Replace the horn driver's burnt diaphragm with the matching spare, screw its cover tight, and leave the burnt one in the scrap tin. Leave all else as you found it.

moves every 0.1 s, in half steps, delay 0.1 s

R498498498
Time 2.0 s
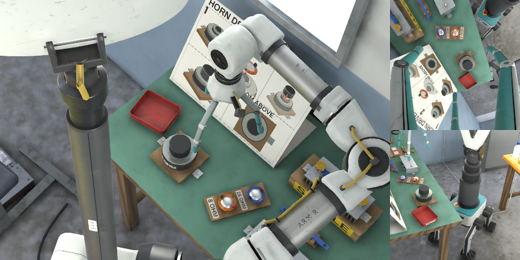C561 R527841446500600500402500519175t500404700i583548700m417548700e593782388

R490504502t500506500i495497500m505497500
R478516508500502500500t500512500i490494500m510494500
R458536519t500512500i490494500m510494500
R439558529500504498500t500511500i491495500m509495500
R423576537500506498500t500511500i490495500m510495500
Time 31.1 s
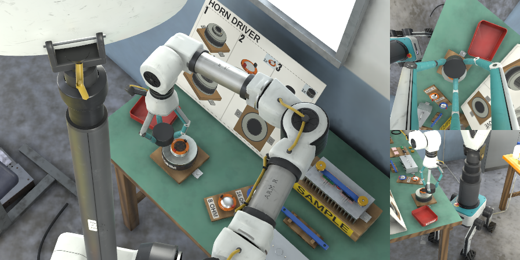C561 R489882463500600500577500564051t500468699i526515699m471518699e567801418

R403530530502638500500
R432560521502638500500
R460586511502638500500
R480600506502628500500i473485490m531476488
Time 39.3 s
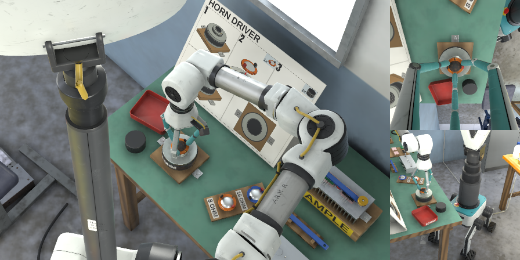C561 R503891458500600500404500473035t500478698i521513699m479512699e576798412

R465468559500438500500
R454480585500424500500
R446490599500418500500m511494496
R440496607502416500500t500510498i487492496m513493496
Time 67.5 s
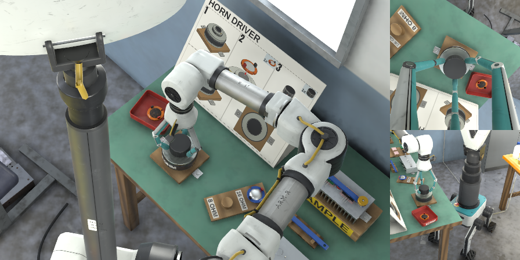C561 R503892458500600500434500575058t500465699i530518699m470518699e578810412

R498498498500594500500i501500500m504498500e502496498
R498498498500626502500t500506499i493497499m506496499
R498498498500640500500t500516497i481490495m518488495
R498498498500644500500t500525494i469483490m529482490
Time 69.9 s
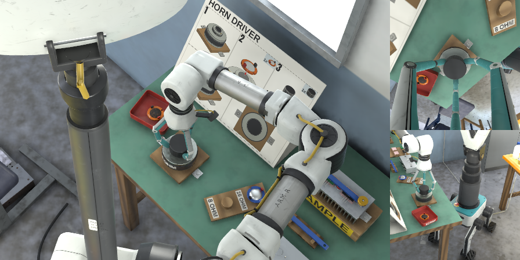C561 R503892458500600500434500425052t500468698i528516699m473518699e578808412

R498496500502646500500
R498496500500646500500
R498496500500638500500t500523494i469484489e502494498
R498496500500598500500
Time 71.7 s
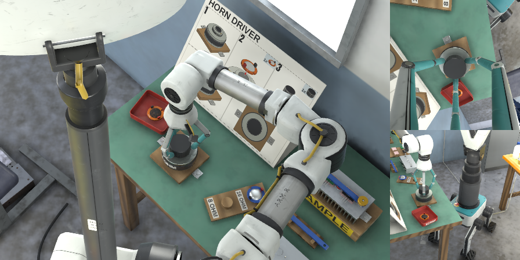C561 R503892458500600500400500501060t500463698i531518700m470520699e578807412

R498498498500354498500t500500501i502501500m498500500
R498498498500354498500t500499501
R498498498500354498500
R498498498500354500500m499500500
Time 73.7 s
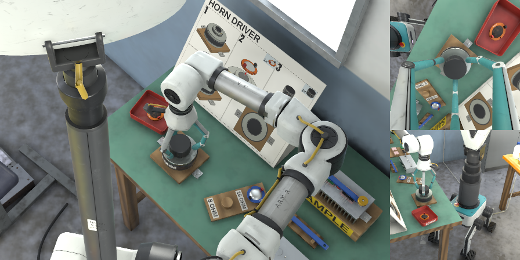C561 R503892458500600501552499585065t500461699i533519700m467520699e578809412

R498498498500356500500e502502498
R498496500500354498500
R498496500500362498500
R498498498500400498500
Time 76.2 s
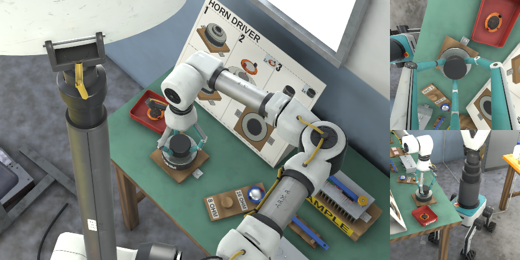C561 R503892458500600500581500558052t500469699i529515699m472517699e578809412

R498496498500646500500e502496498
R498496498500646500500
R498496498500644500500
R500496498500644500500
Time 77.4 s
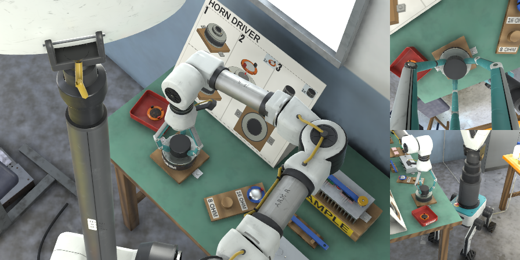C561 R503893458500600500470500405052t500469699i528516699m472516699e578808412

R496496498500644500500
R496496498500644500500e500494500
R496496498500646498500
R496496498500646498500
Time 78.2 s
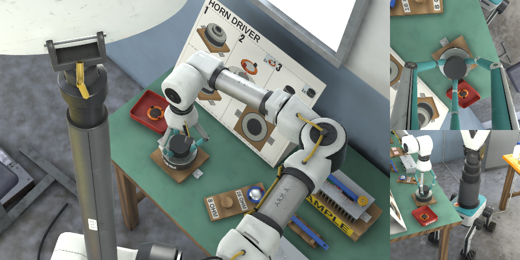C561 R503893458500600500405500533052t500469699i528516699m472516699e578806412

hold
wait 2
Rt500512498i483491496m517491496
Rt500501500i500500501m500500501
R496496500500498500500t500499500i501500500m499500500
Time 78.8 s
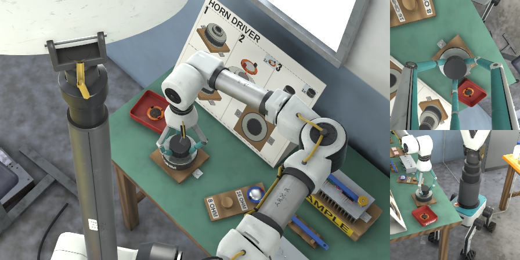C561 R503893458500600500409500541053t500468699i529516699m471517699e577806412

R498496500500490500500t500499500i501501500m499501500
R498498500500454500500t500499499i501501499m499501499
R498498500500412500500t500499500i502502500m498502500
R498498498500382500500t500497500i503502500m497502500e502502498
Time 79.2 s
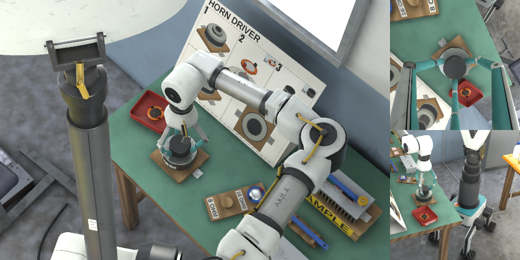C561 R503892458500600500404500528058t500465699i531517699m469518699e577806412

R498498500500368500500t500497500
R498498498500364500500t500498500
R498498498500362500500t500499500
R498498498500362500500
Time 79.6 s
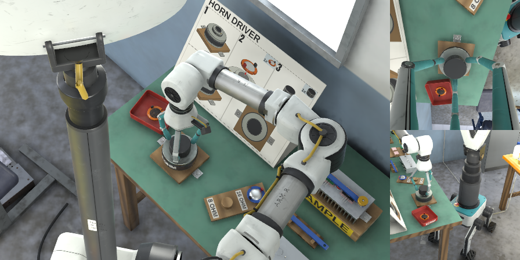C561 R503893458500600499410500456064t500462699i533519699m467519700e577807412

R498498498502362500500e506504496
R498498498502362500500t500499501i501501500
R500498498500364500500
R498498500500364500500
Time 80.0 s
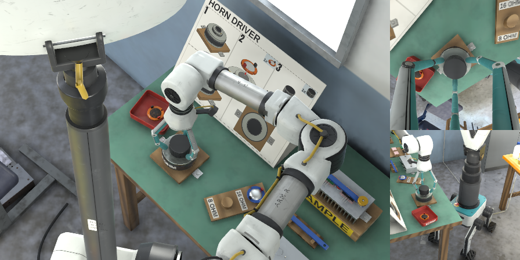C561 R503893458500600500468500405065t500461699i534519699m467519700e578807412

R498498500500370500500
R498498498500406500500
R498498498500448500500
hold
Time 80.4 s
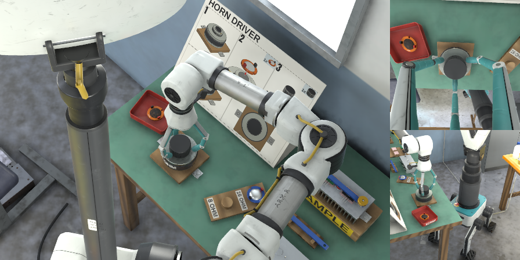C561 R503893458500600499533499406065t500461700i534520699m467519700e578809412

hold
hold
hold
Rt500506500i496498500m504497500
R498496498502502500500
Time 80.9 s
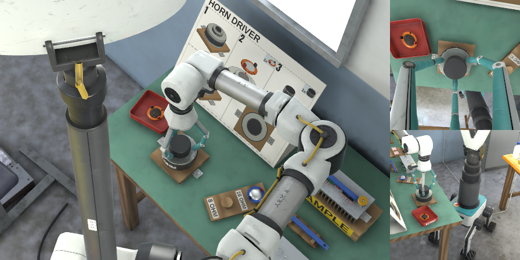C561 R503893458500600499538499407065t500461700i534519699m467519700e578809412

R498496498502504500500t500506500i496498500m504497500
R498496498502514500500t500506500i496497500m505498500e502494498
R498498498500548500500t500501500i496497500m501500500
R498498498500586500500t500506498i493496498m507496498
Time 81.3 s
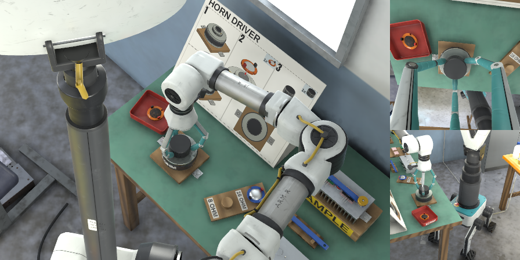C561 R503893458500600500533500406055t500467700i530517700m471518700e578808412

R498498498500616500500t500518495i478489494m521486494
R498498500500628500500t500530490i465482487m534479487
R498498498500632500500t500532490i461479485m538477485e502496498
R498498498500628500500
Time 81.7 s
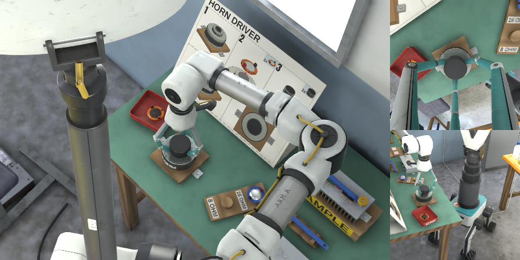C561 R503893458500600500471500404052t500469699i529516699m472517699e578808412

R498496496500604500500
R496496498500576500500
R496496498500556500500
R496496498500546500500
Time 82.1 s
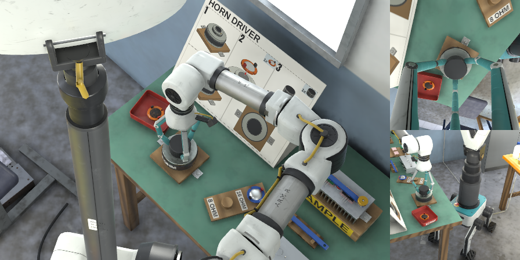C561 R503893458500600500424500435051t500470699i529516699m473517699e578807412

R496496498500544500500i460481485m536475485
R496496496500544500500
R496496496500544500500i458482485
R496496496500542500500
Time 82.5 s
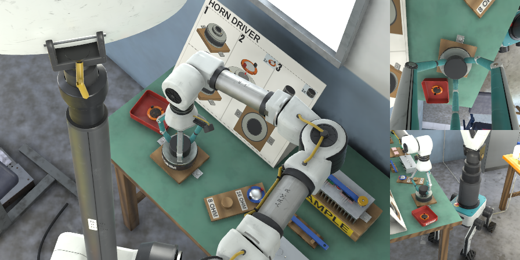C561 R503893458500600500410500457051t500469699i530515699m473517699e578807412

R496496498500534500500
R496496498500526500500i458484485m534473485
R496496496500520498500i456486485m532471485
R496496496500518498500i455488485m530470486
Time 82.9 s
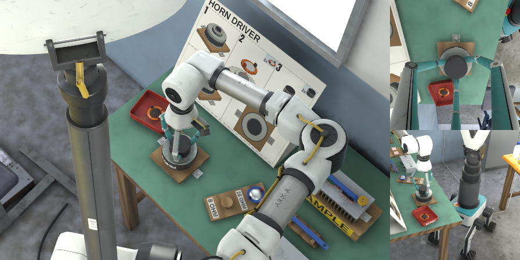C561 R503893459500600500404500473052t500469699i532512699m476519699e578807412

R498498498500498500500i454490485m529469486
Ri453491485m528467486
Ri452492485
Rm529466485
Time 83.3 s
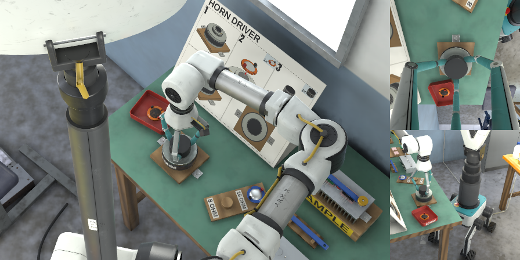C561 R503893459500600500404500472052t500470699i532513699m475519699e578808412

hold
Rt501524493i462489488m527476489
R498496498t500509498i485497497m509489497
R498492498t500499500i500501500m499500500
R498480498t500499500i501501500m499500500
R498464498t500499500i501501500m498500500
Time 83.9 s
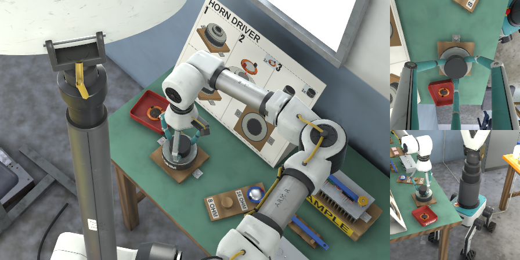C561 R503893458500600500404500472055t500468699i533514699m474520699e578808412

R496442498t500499500i501501500m499500500
R496426496500502498500t500495500i503503500m495502500
R494410488t500488500i507507500m489504500
R490400476t500484500i511510500m485506500
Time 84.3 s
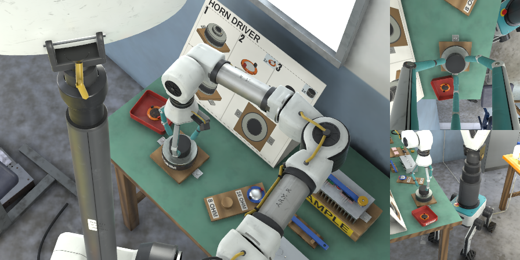C561 R503883458500600500404500474062t500464699i536516699m470521699e578804411

R485402454i508508500m488504500
R477412434i504504500
R472426415t500498501e510458482
R468440407
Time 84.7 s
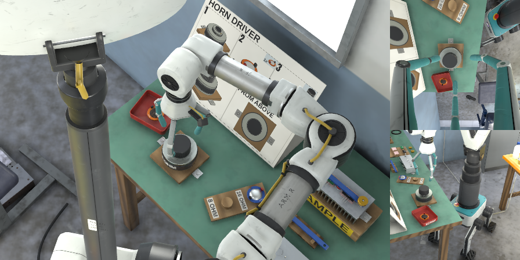C561 R501868451500600501403500474089t500450699i545525699m456526699e579797409

R474456417
R479468434
R487482460
hold
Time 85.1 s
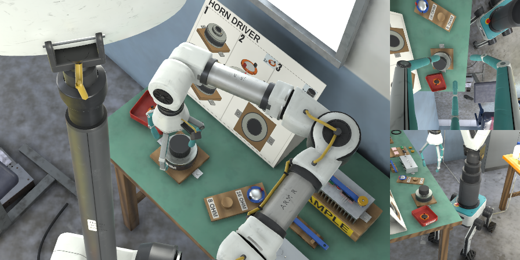C561 R497861438500600501404501474090t500449700i545525699m456526699e580791407

hold
hold
hold
hold
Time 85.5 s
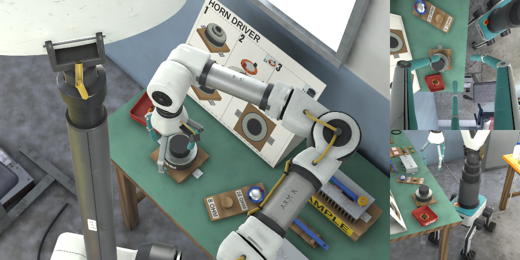C561 R496860436500600500404500474090t500449700i545525699m456526699e579790407

hold
hold
hold
hold
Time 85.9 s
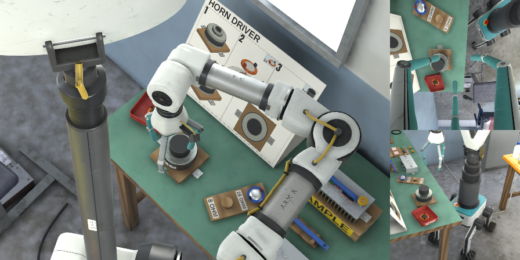C561 R496860436500600500404500474090t500449700i545525699m456526699e579790407

hold
hold
hold
hold
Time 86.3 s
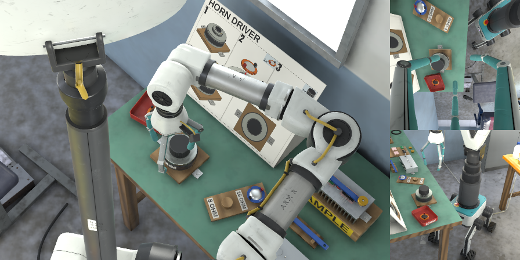C561 R496860436500600500404500474090t500449700i545525699m456526699e579790407

done
